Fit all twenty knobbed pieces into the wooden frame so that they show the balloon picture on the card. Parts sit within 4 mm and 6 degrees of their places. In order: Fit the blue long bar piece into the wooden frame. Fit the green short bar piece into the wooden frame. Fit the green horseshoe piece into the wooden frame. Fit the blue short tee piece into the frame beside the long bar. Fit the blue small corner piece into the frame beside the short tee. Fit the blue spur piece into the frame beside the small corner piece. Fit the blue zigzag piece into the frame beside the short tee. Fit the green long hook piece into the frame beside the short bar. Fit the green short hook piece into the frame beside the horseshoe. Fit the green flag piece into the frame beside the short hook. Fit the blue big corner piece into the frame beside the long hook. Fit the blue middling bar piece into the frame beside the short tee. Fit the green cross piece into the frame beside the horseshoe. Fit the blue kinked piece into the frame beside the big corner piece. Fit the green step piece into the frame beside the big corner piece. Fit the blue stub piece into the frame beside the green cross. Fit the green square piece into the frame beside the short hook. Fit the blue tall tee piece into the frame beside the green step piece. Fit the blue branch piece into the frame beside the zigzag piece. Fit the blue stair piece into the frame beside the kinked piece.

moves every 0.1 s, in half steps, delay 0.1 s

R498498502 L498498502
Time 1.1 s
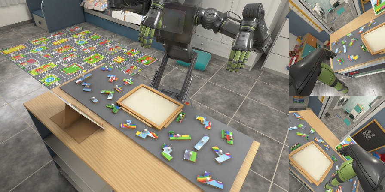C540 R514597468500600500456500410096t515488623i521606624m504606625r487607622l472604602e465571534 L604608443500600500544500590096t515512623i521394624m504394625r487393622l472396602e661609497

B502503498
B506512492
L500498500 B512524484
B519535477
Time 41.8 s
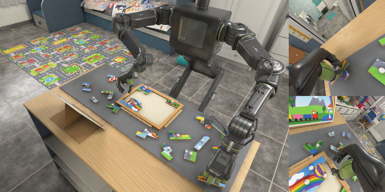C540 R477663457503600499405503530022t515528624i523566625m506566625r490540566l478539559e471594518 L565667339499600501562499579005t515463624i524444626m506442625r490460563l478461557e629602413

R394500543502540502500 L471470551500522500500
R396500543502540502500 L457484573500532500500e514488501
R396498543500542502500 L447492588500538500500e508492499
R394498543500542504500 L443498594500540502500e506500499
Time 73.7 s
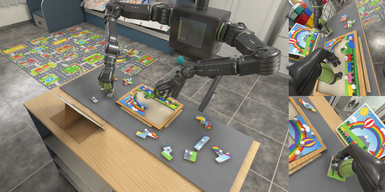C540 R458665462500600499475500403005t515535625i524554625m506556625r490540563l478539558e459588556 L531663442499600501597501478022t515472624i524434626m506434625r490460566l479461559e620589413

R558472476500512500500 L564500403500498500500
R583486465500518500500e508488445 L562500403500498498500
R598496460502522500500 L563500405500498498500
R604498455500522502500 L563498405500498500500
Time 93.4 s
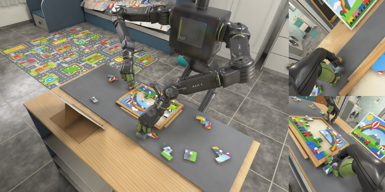C540 R487671485518597484479488403006t515536625i524558625m506556626r490540564l479539558e462604586 L508672396499600501583500556018t515470625i524437626m507436625r491460566l479461560e601601415

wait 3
R502492500
R502478500
R502464500
R504452498e498476502
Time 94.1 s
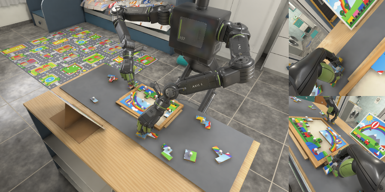C540 R487669485518597484479488403005t516536624i524557626m506556626r490540564l479539558e462604586 L508672396499600501583500556018t515470625i524437626m507436625r491460566l479461560e601601415

R513450487502496504500
R527464467507494511500
R541484446512492517500
R549504429516490520500
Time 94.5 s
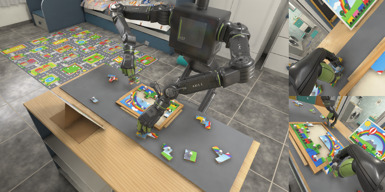C540 R490660482514598487482490402005t516536624i524557626m506556626r490540564l479539558e460600582 L508672396499600501583500556018t515470625i524437626m507436625r491460566l479461560e601601415

R549514431516488520500
R539516450512492517500
R523512473505496510500
R509504491 L502496502500500500500
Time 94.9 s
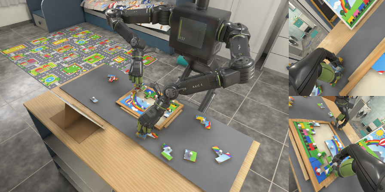C540 R499663468501600499490499400005t516536624i524557626m506556626r490540564l479539558e458600556 L508673396499600501583500556018t515470625i524437626m507436625r491460566l479461560e601601415

R502500500
hold
L500498502
R500502500
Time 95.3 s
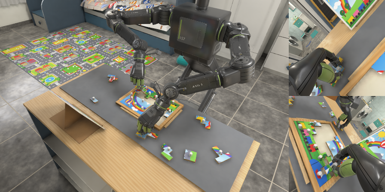C540 R500664467500600499491499400005t516536624i524557626m506556626r490540564l479539558e458601553 L508672396500600501583500556018t515470625i524437626m507436625r491460566l479461560e601601415

R500510500496502500500
R500516500494502501500
R500518502
R500518502498500500500
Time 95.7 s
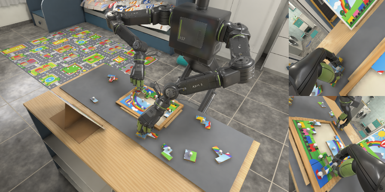C540 R499666466500600497490497401005t516536624i524557626m506556626r490540564l479539558e458603554 L508672396500600501583500556018t515470625i524437626m507436625r491460566l479461560e601601415

R502516500
R502512502
R502508502
R500506502500502500500
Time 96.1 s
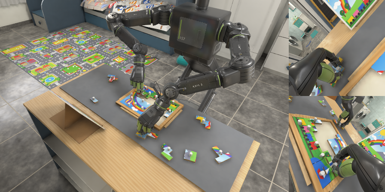C540 R499670467500600496490496401005t516536624i524557626m506556626r490540564l479539558e459606554 L508672396500600501583500556018t515470625i524437626m507436625r491460566l479461560e601601415

R502504502
hold
R502500502
hold
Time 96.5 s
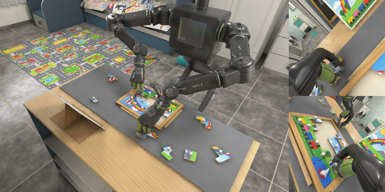C540 R499671467500600496489496401005t516536624i524557626m506556626r490540564l479539558e459606554 L508672396500600501583500556018t515470625i524437626m507436625r491460566l479461560e601601415

hold
Rt500502500 Lt500495500i500505500m500505500
Rt500501500m500499500 Lt500494500i500506500
Rt500499500i500501500m500501500 Li500506500m500505500
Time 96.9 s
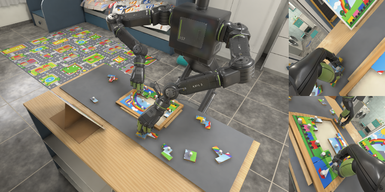C540 R500671467500600496489496401006t516536625i524557626m506556626r490540564l479539558e459607554 L508672396500600501583500556014t515468625i524439626m507439625r491460566l479461560e601601415

Rt500497500i500503500m500503500 Lt500495500i500506500m500505500
Rt500495500i500506500m500505500 Lt500495500i500506500m500505500
Rt500492500i500508500m500510500r500500501l500500501 Lt500499500i500507500m500501500
Rt500495500i500506500m500508500r500500502 Lt500497499i500502499m500501499l500500499
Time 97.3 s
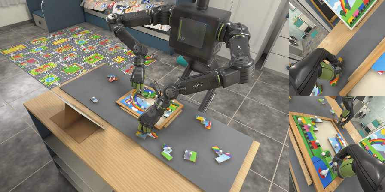C540 R499671467500600496489496401013t515532625i524561625m506560626r490540564l479539558e459607554 L508672396499600501583500556005t515464625i524445626m507443626r491460566l479461560e601601415

Ri500503500m500505499l500500502 Li499500499r500499499l500500498
Rm500501499 Lr500499498
hold
hold
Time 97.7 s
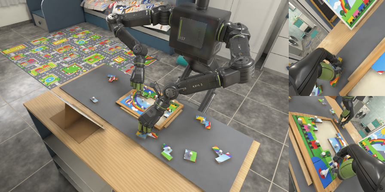C540 R499671467500600496489496401022t515528625i524565625m506566625r490540566l479539559e459607554 L508672396500600501583500556005t515464625i524445626m507442626r491459564l478461558e601601415

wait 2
R502490500
R500480500
R498472500
R496466500500502500500 L502496502
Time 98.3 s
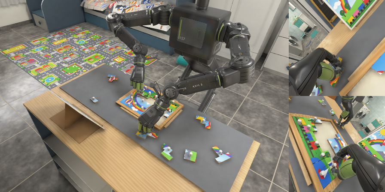C540 R499669467500600496489496401022t515528625i524565625m506566625r490540566l479539560e459606554 L508672396500600501583500556005t515464625i524444626m507442626r491459564l478461558e601601415

R478470496500508500500 L502486502
R453480489500512500500e499478506 L502472500
R428490483502516500500 L502458502500498500500
R411496479502520500500 L505450506500494500500
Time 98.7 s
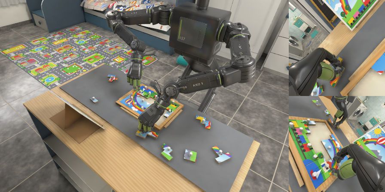C540 R494664465500600496484496401022t515528625i524565625m506566625r490540566l479539560e458601556 L508670396499600501583500556005t515464625i524444626m507442626r491459564l478461558e602600415

R405498478500522500500 L514458517500476500500e506468499
R403496478500524500500 L521470530500456498500
R405496478502524500500 L533484547500434498500
R405496478502522502500 L538492556500418500500
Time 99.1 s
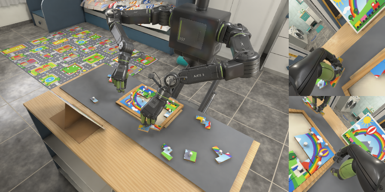C540 R473664461500600498468498405022t515528625i524565625m506566625r490540566l479539560e458601557 L511661399500600501571499570005t515464625i524444626m507442626r491459564l478461558e603593415

R405500478500522502500e502494478 L542498558500410500500e455498513
R403500478500524500500 L542500560500408500500e444504518
R407504477500522500500 L540504558500412500500e444512520
R415510479500520502500 L540512556502418498500e446518522
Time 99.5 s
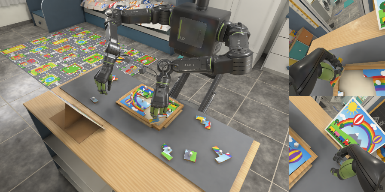C540 R451663456500600499452499412022t515528625i524565625m506566625r490540566l479539560e458599553 L519660412499600501514500599005t515464625i524444626m507442626r491459564l478461558e595593417

R438508484500516502500 L531510543502436498500
R461506490500510502500 L521508528500458498500
R481502496500506502500 L514506515500478498500
hold
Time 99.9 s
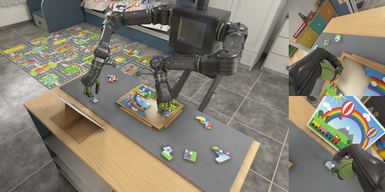C540 R436666452500600499442499419022t515528625i524565625m506566625r490540566l479539560e459601547 L525663421500600500466500594005t515464625i524444626m507442626r491459564l478461558e587596421

hold
hold
hold
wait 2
L502500502
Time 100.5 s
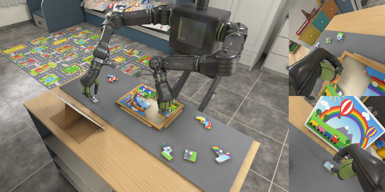C540 R435666452499600499441499419022t515528625i524565625m506566625r490540566l479539560e459601546 L526663421500600500463500593005t515464625i524444626m507442626r491459564l478461558e586597421

hold
L502498500
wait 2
R502506500t500504499i500498500m500499500 L500506502502504500500
R504514502r500500499l500500499 L496514502502506498500
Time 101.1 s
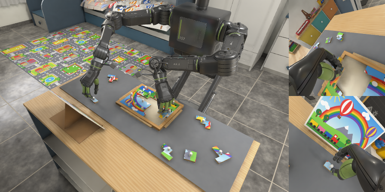C540 R435666452499600500441499419022t515528625i524565625m506566625r490540566l479539560e459601546 L526663422500600501463500593005t515464625i524444626m507442626r491459564l478461558e586597421

R504522502r499500500 L498520500500504498500
R502522500r500500499 L500520500
R502518500t499499500m500499500r500500501l500500501 L502516500
R502510502 L504512502
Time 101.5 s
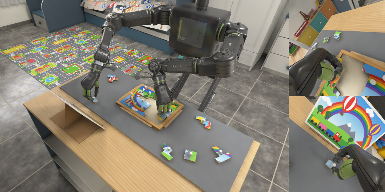C540 R436671452499600500441499419017t516532624i524564625m506565625r490540565l478539559e460603546 L525668422502600501466500594005t515464625i524444626m507442626r491459564l478461558e585599422

R502504502500500500500 L506510501
L506506501
L506502499
L504502500
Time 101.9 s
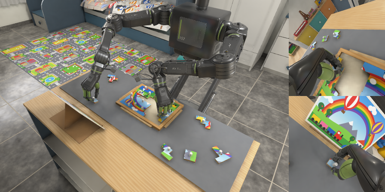C540 R436673452500600500441499419018t515531624i524564625m506564625r490540566l478539560e460604545 L526670422502600501466500594005t515464625i524444626m507442626r491459564l478461558e585601422

hold
L502500502
hold
Lt501497499l501499499
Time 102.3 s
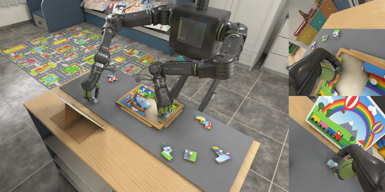C540 R436673452500600500441499419018t515531624i524564625m506564625r490540566l478539560e460604545 L526671422502600501466500594005t515464625i524444626m507442626r491459564l478461558e585601422

hold
hold
Lt500499500
Lt499500500i500501500m500501500l500501501
Lt500502500i500498500m500498500
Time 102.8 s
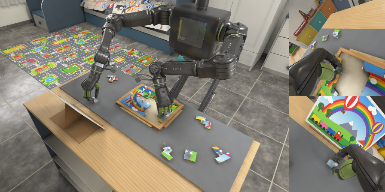C540 R436673452500600500441499419018t515531624i524564625m506564625r490540566l478539560e460604545 L526671422502600501466500594005t515464625i524444626m507442626r491459564l479460557e585601422

Lt500504500i500495500m500495500
Lt500509500i500488500m500490500r500500501
Lt500507500i500491500m500493500l500500501
Lm500497500r500500502
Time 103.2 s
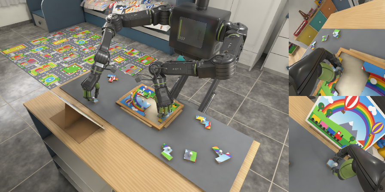C540 R436673452500600500441499419018t515531624i524564625m506564625r490540566l478539560e460604545 L526671422502600501466500594014t515468625i524439626m507438626r491459564l479461558e585601422

Li500499500
Ll500500501
Lt500499500i500501500
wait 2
L504494500
L504486500
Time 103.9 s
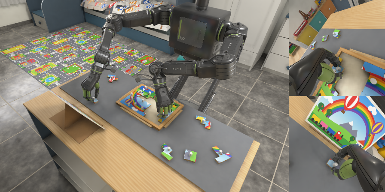C540 R436673452500600500441499419018t515531624i524564625m506564625r490540566l478539560e460604545 L526671422502600501466500594022t515471625i524435626m507435626r491459566l479461560e585601422

L502476498
L502466496
L504468481500496500500
L509476455500490500500e511480493
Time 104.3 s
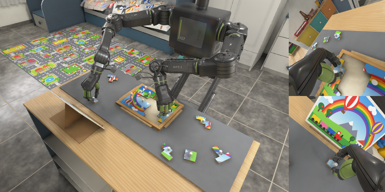C540 R436673452500600500441499419018t515531624i524564625m506564625r490540566l478539560e460604545 L526666421501600501466500594022t515471625i524435626m507435626r491459566l479461560e586599421

L512486424500486500500
L514494398500482500500
L514498386498480500500
L514498384498478502500
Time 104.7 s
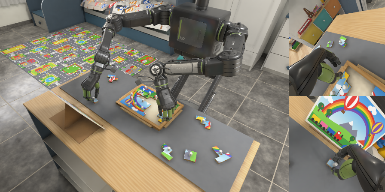C540 R436673452500600500441499419018t515531624i524564625m506564625r490540566l478539560e460604545 L528663406502600502456499590022t515471625i524435626m507435626r491459566l479461560e589597419

L517500388498478502500
L517506392498480500500
L513508410498484500500
L508508439498488500500
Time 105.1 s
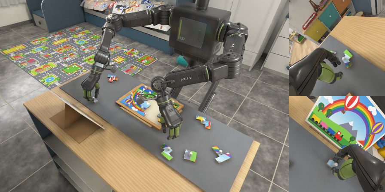C540 R436673452499600500441499419018t515531624i524564625m506564625r490540566l478539560e460604546 L531664381501600502442499582022t515471625i524435626m507435626r491459566l479461560e588599420

L505506467
hold
L502498500498500502500
hold
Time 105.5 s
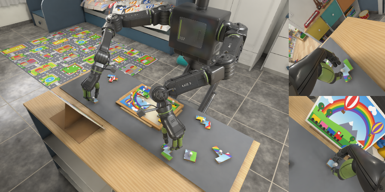C540 R436673452500600500441499419018t515531624i524564625m506564625r490540566l478539560e460604546 L532666372501600501438500578022t515471625i524435626m507435626r491459566l479461560e585602422

hold
L502510502t500499500i500502500m500502500e490502503
L502522504500500502500
L502524504
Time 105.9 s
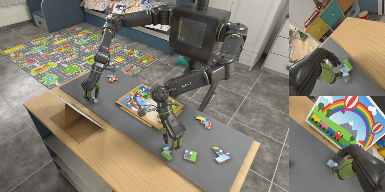C540 R436673452500600500441499419018t515531624i524564625m506564625r490540566l478539560e460604546 L532667372500600501438500578021t515471625i524435626m507435626r491459566l479461560e585602422

L502522502
L500518500
L502512500
hold
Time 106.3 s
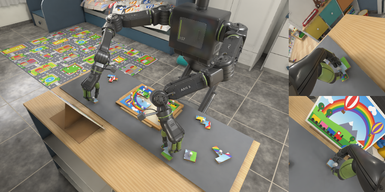C540 R436673452500600500441499419018t515531624i524564625m506564625r490540566l478539560e460604546 L532672372500600501438499578019t515470625i524437626m507436626r491459566l479461560e584604422

L502500502
hold
hold
Lt500494500i500507500m500506500
hold
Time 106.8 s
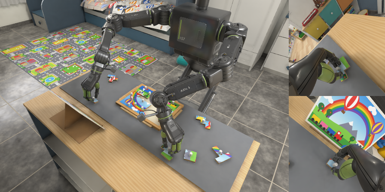C540 R436673452500600500441499419018t515531624i524564625m506564625r490540566l478539560e460604546 L532673372500600501438499578019t515470625i524437626m507437626r491459566l479461560e584605422

Lt500494500i500507500m500506500
Lt500494499i500508499m500506499
Lt500494499m500506499
Lt500497499i500502499m499502499l500500499
